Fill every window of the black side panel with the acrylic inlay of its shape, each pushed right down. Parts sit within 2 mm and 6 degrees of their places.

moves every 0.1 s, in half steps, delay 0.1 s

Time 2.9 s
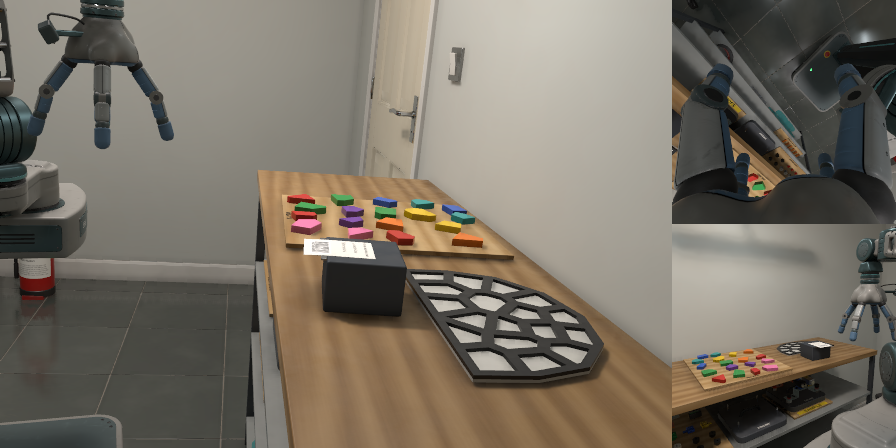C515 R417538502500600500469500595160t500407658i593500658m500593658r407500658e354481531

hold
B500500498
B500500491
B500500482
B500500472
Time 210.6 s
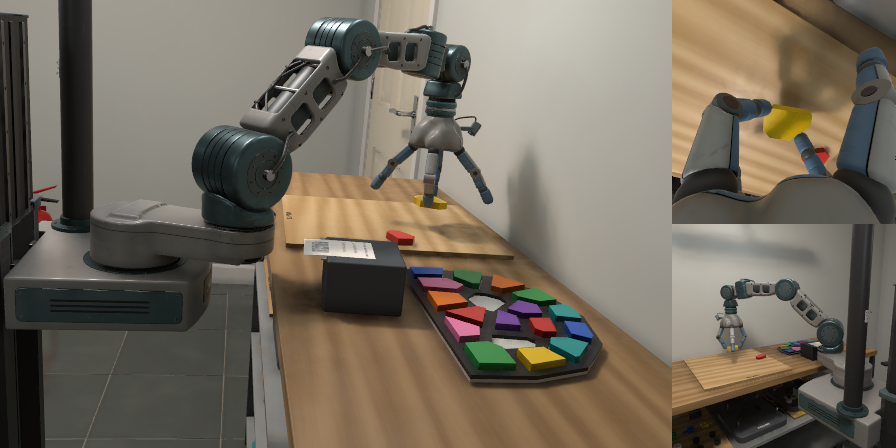C515 R556569577500600500473500404051t500465657i613500646m500535658r387500647e505501528

R512498379500534500500e484474416
R511500377500536500500e484478418
R512500379501536502500
R512500379500536503500
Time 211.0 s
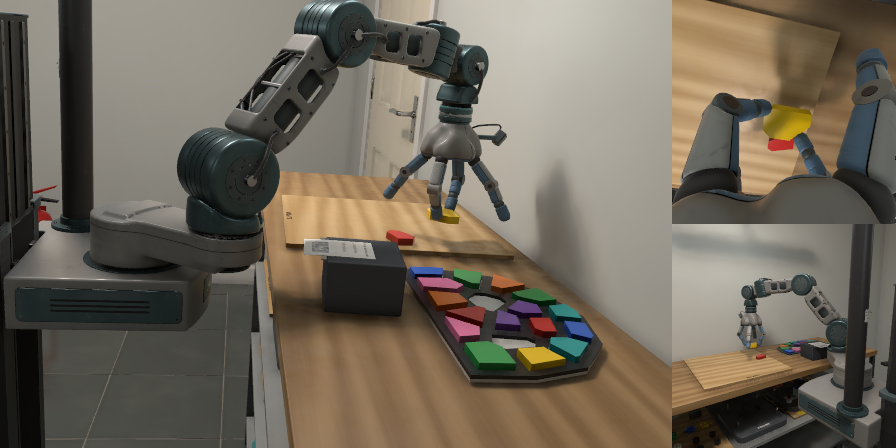C515 R558569550501600500449500414051t500465657i613500646m500535658r387500647e501496509

R512500379498538501500
R512498379500538500500
R514498378500538500500
R512500379498536501500
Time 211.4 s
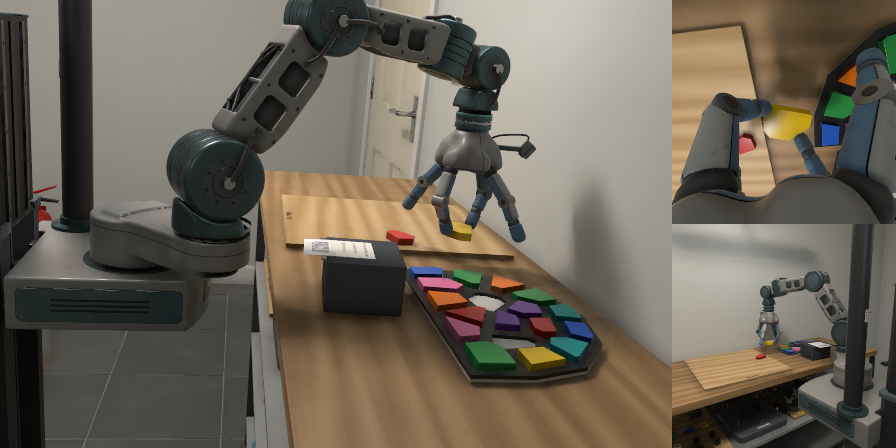C515 R561569520500600501425501434051t500465657i613500646m500535658r387500647e497491491

R512500379498534501500
R511500380500530500500e492502444
R511500387500526500500e493504449
R512506399499522498500e497506458
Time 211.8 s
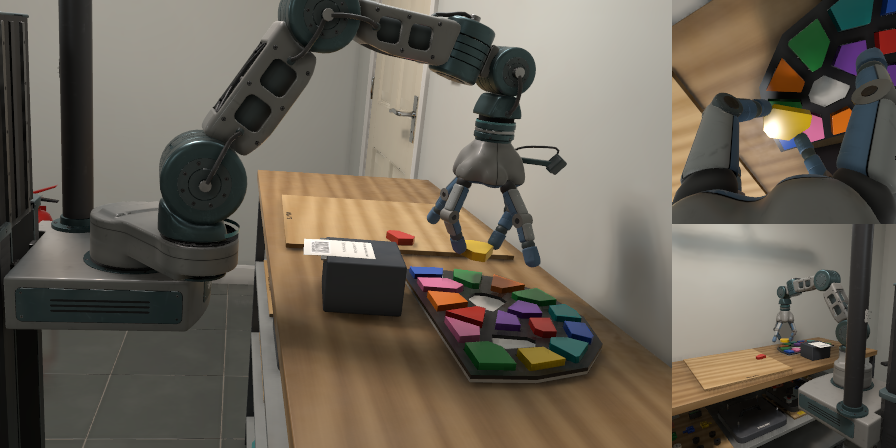C515 R564569495500600501412500453051t500465657i613500646m500535658r387500647e495491479

R509520420497516500500
R506532439498512501500
R503534466500508500500
R502532489
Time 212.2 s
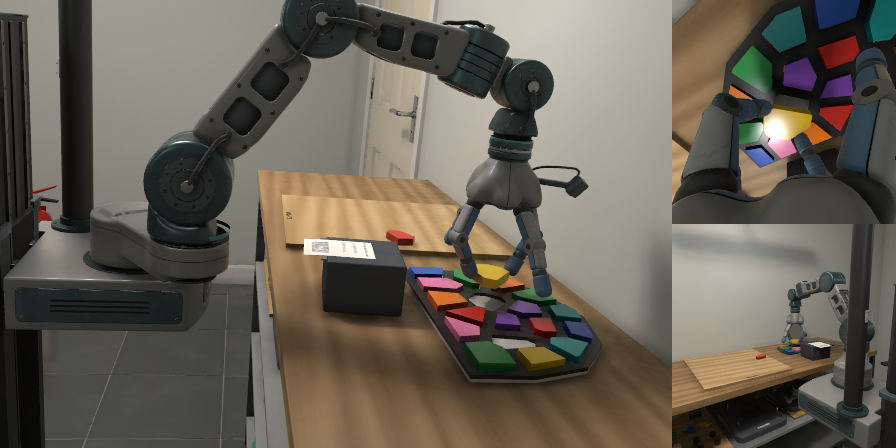C515 R565574481500600500407500462051t500465657i613500646m500535658r387500647e495493474

R499520498
hold
hold
hold
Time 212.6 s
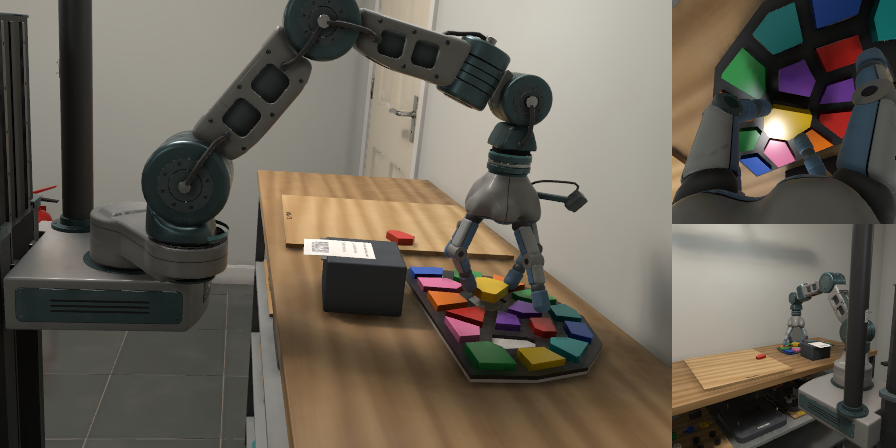C515 R565577481500600500407500463051t500465657i613500646m500535658r387500647e496493473

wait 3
R501504502500502500500
R503508500
R503512500
R500512500
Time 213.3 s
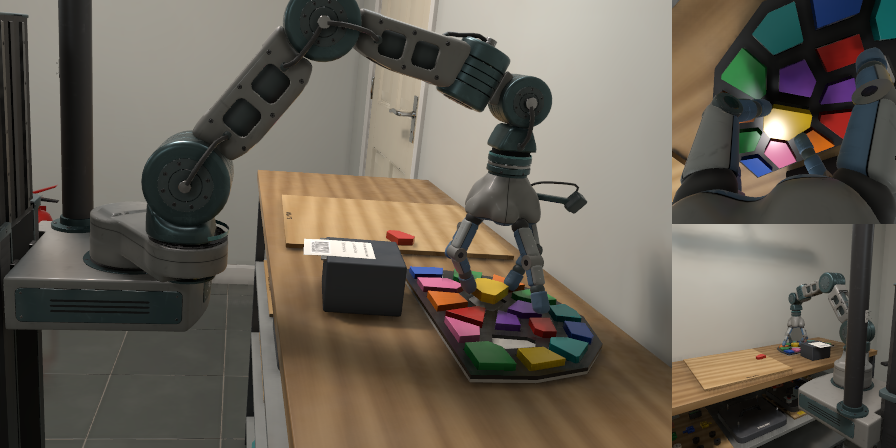C515 R566579481500600500407500463051t500465657i613500646m500535658r387500647e497494474

R500510500
R500508500
hold
hold
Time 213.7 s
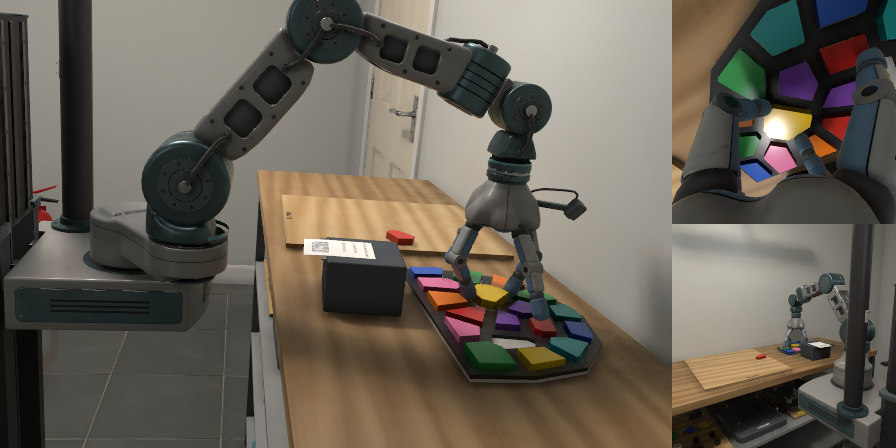C515 R566581481500600500407500463051t500465657i613500646m500535658r387500647e497494474

hold
Rt500502500m500496499
Rt500501500m500499500
R500500500t500499500m500501500
Rt500497500m500503500
hold
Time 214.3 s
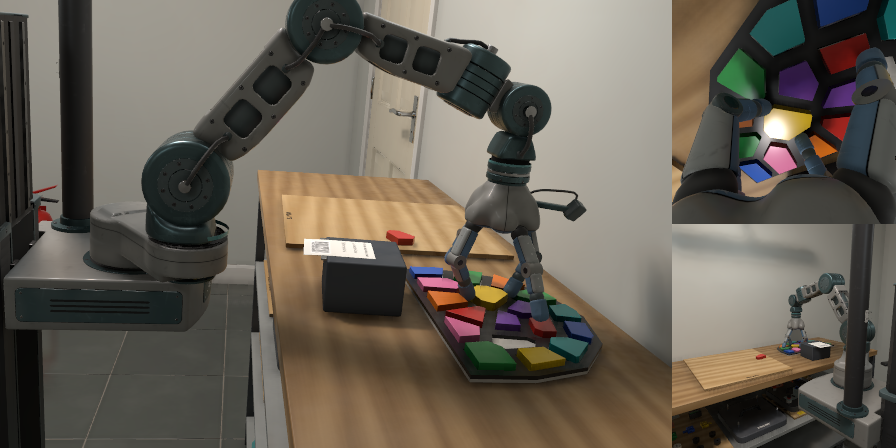C515 R566581481500600500407500463054t500463658i613500646m500536658r387500647e497494474

Rt500499500i503500498r497500498
R500498500
R500490500
R504482502i503500498r497500498
R524484510i505500496r495500496
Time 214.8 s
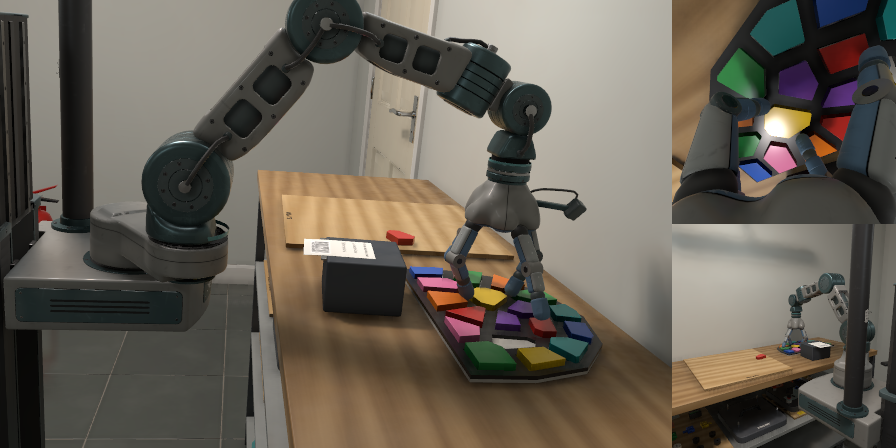C515 R566579481500600500407500463057t500462658i616500645m500538658r384500645e497494474

R543492516i506500495r494500495
R542500517i506500495m500500499r495500495
R525504512r496500497
R511510505
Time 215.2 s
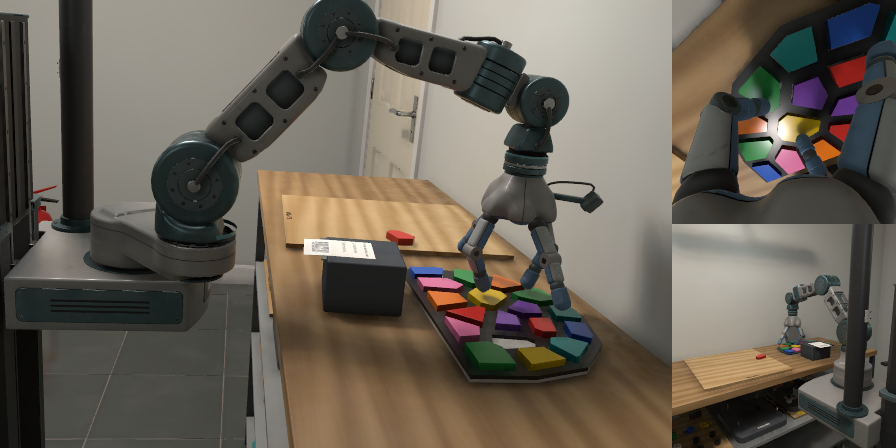C515 R573578484500600500407500463057t500462658i621500640m500538658r379500640e503496476

R503516500
R500512500i501500499
Rt500499500
hold
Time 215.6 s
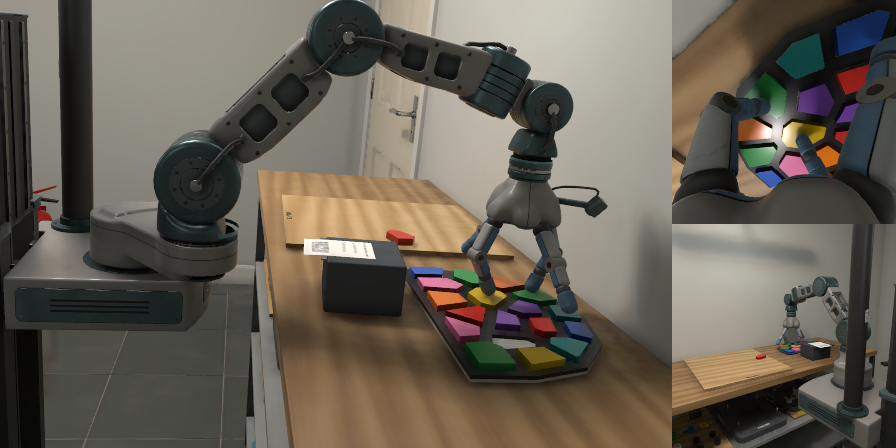C515 R574579484500600500407500463056t500462657i624500638m500538657r376500639e504497477

Rm500500501
R500500500t500504500m500496501r500500499
R498478504500488500500
R494450512500472500500t500505500m500495500
R482438530500452500500t500501500m500498499
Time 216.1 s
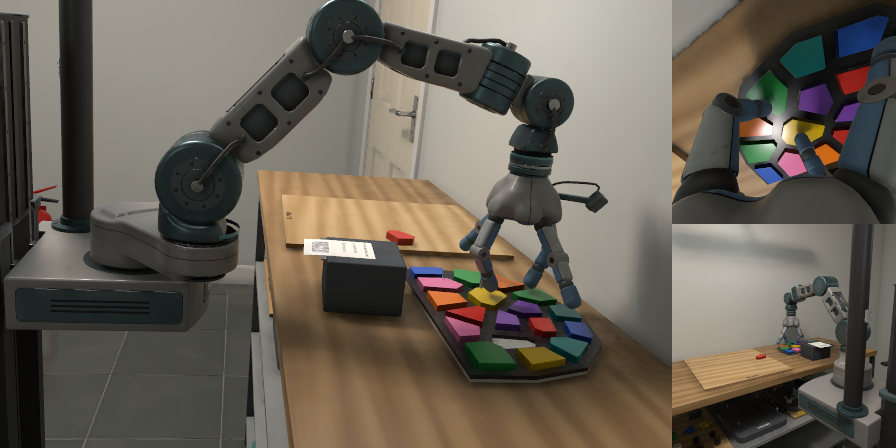C515 R574576485500600500410500457050t500466657i624500638m500535658r376500638e504497477

R475446545500438500500t500503499i497500503m500495498r502500501
R473460551498430501500t500502500i501500500m500497500r500500499e478492513
R471472552498430501500t500502499i498500502m500497499r501500501e479496512
R473482551501430502500t500501500i495500504m500498500r503500503e482490513
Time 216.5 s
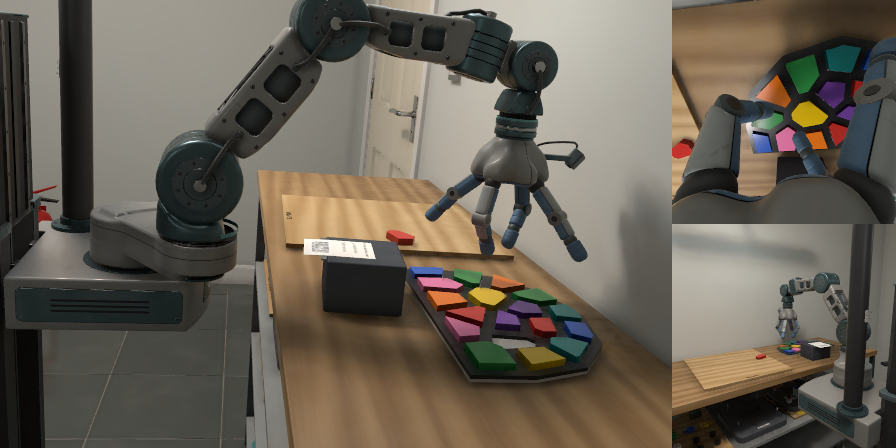C515 R568565496500600500444500417043t500469657i623500639m500530657r377500639e497493480

R474488550501430502500i500500499m500499500r499500500e483490514
R474494550500430500500t500501500i498500502m500498500r503500502
R475496547500430500500t500499501i504500497m500502501r498500498
R475498545500430500500t500501500i500500501m500498500r501500500
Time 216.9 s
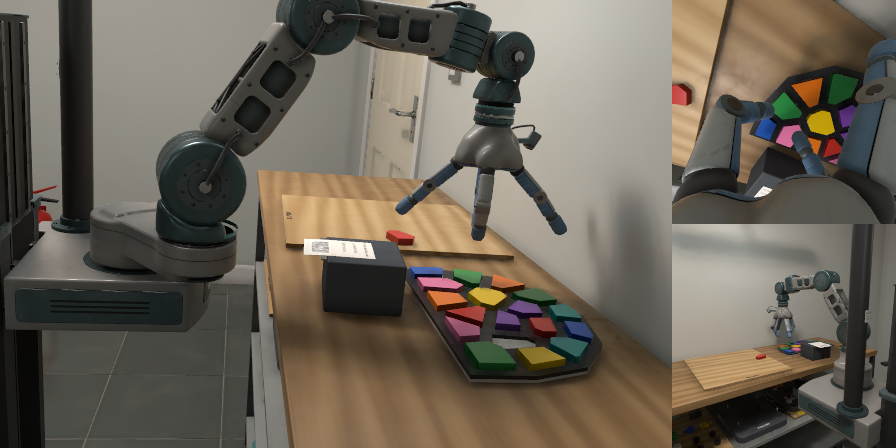C515 R563563505501600500487500401040t500470657i621500640m500529657r379500641e494492483

R475500545501430502500t500500501i502500498m500502501r497500498
R475500545501430502500
R476500546500430500500
R478500545500430500500i501500499
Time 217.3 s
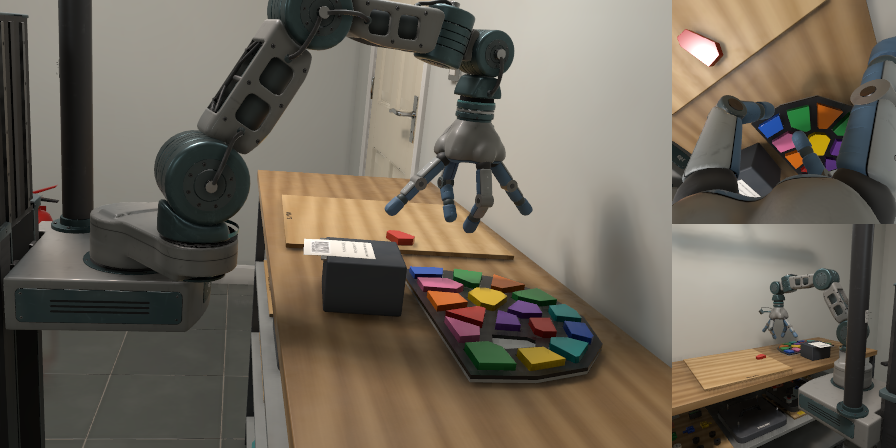C515 R557563515500600500539500408042t500469658i623500639m500530657r376500638e492490486

R477500543500430500500
R475500545500430500500
R475500545500430500500
R475500547500430500500e496506515
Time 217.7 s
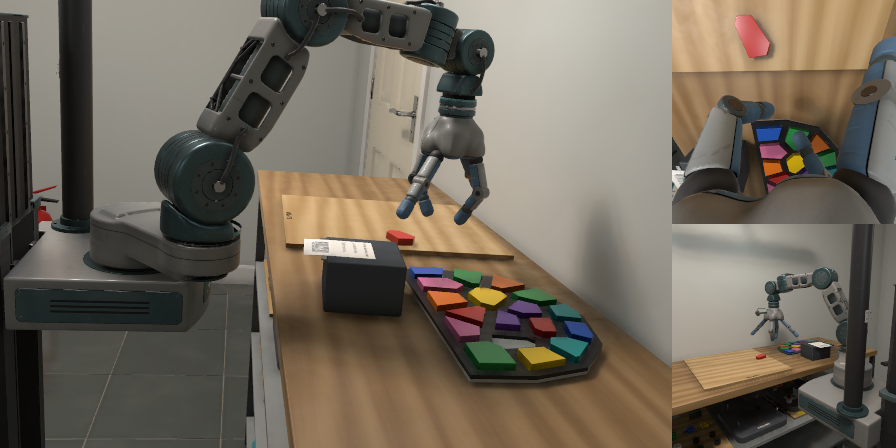C515 R551563526500600500584500446042t500469658i624500638m500531658r376500638e489489490

R475500547500430500500
R473502548500430500500
R474504553500430500500
R472512554498430501500
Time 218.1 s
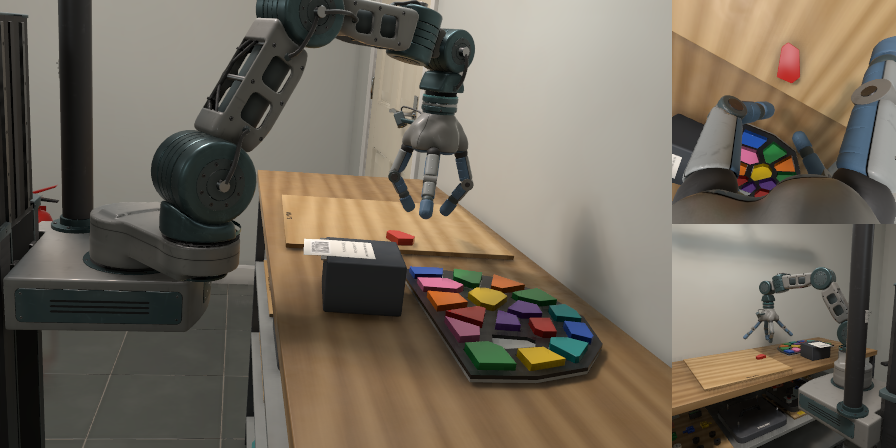C515 R547564535501600500600499490042t500469658i624500638m500531658r376500638e488490493

R469520554498430501500
R471532552501434502500
R475544547501440502500
R482548530500456500500
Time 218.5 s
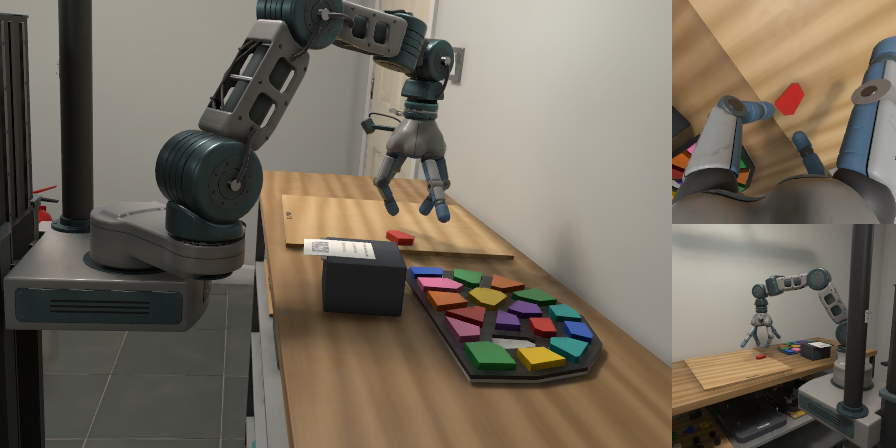C515 R540571548500600500589500545042t500469658i624500638m500531658r376500638e488491500

R493542515502476499500
R498524501502490499500
R500510497500498500500
R500500500
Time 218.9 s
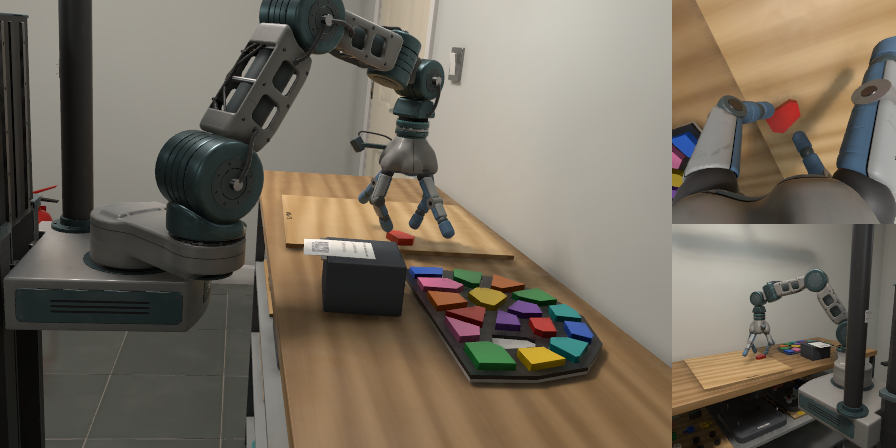C515 R539577550500600500583500555042t500469658i624500638m500531658r376500638e489492501

hold
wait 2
R500506500
R500514500
R500518500
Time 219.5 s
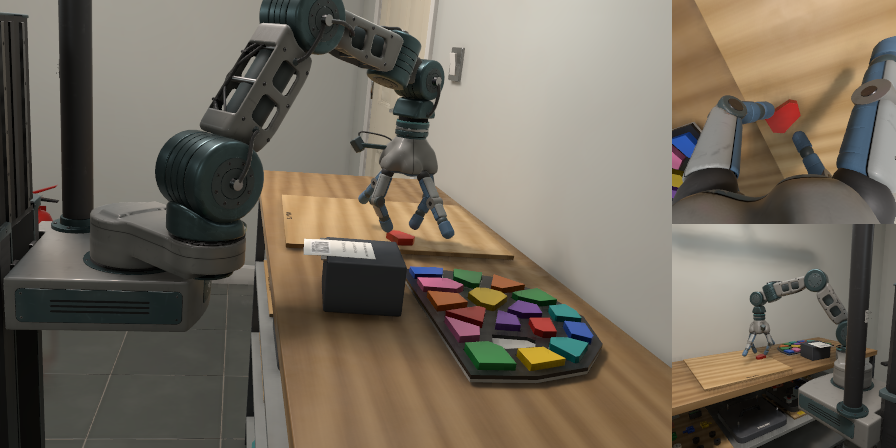C515 R539577550500600500584500555042t500469658i624500638m500531658r376500638e489492501

R500516500
R500510500
R500506500
hold
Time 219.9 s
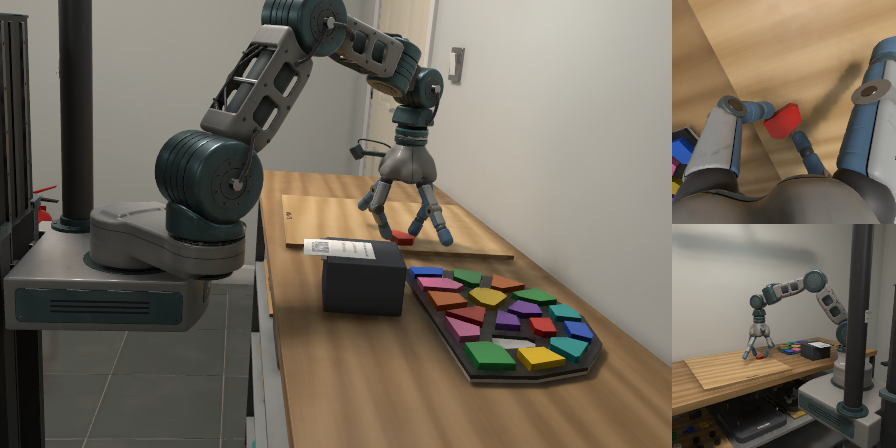C515 R539580550500600500584500555042t500469658i624500638m500531658r376500638e490493502

hold
Rt500506500m500495500
hold
Rt500506500m500494500
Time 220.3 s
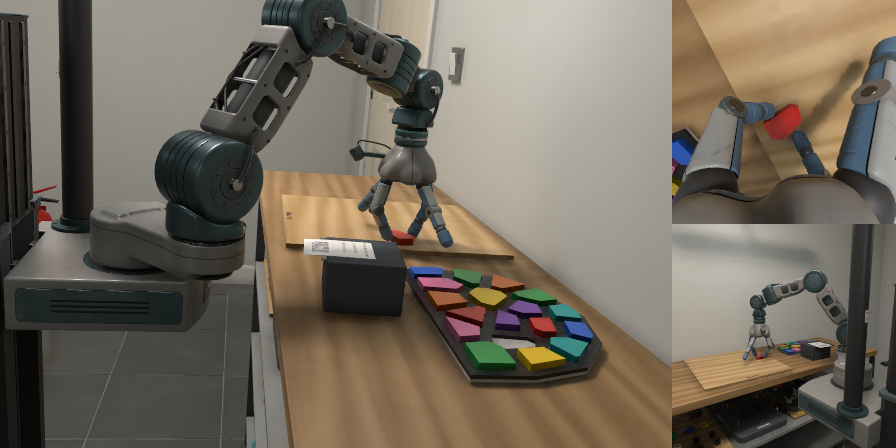C515 R539580550500600500584500555037t500473658i624500638m500529658r376500638e490493502

Rt500504500m500495500
Rt500503499m500496499
Rt500503498i498500502m500496498r503500502
Ri496500503r504500504
Ri496500504r505500505
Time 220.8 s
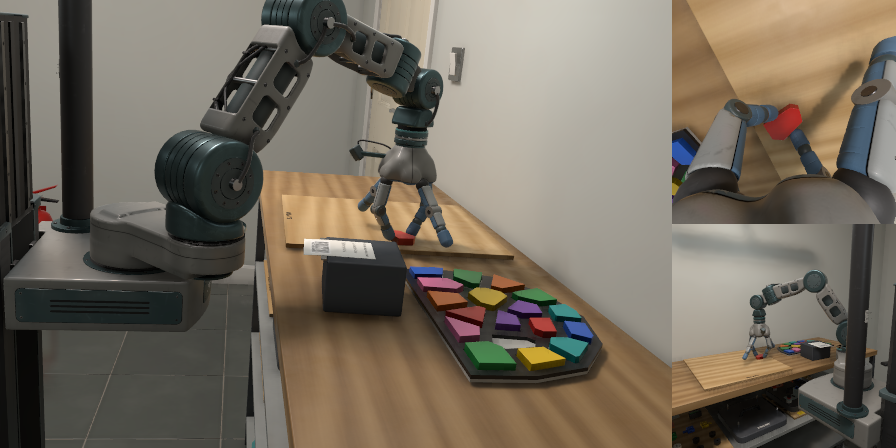C515 R539580550500600500584500555031t500476658i623500639m500526658r378500640e490493502

Ri496500504r507500505
Ri495500504r503500503
Ri498500502r502500502
R500496500500502500500i499500501r503500502
